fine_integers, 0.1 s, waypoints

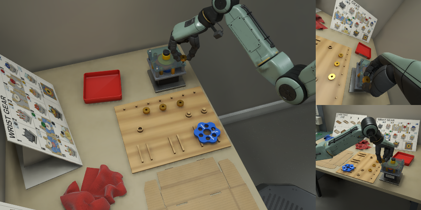R 666 -93 979, 0 0 -100, 93 38 0, 18, tips 20 36 148, 31 73 150, 8 72 150, -13 52 68. Base. Camera 263 716 1786, 34 -53 -77, -85 -52 -2
66552,-9322,97850,17523,26065,-25,1764,1985,3615,14837,3134,7343,14964,832,7237,14971,-1343,5222,6763,0,0,0

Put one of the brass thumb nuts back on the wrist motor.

66491,-9300,96962,17526,26072,-29,377,2088,5313,14325,2972,6491,14686,778,6362,14564,-1342,5230,6765,12,-1,1
